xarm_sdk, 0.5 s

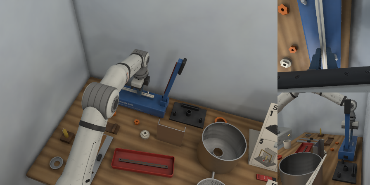R 745 -38 106, 0 0 -100, 100 -7 0, 12. Camera -16 -270 1062, 61 19 -77, 29 -96 -1
arm.set_servo_cartesian([745.4, -37.7, 106.2, 179.9, 0.1, 86.0])
arm.set_gripper_position(92)

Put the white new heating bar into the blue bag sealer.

arm.set_servo_cartesian([745.6, -37.8, 85.1, 179.8, 0.1, 86.0])
arm.set_gripper_position(0)
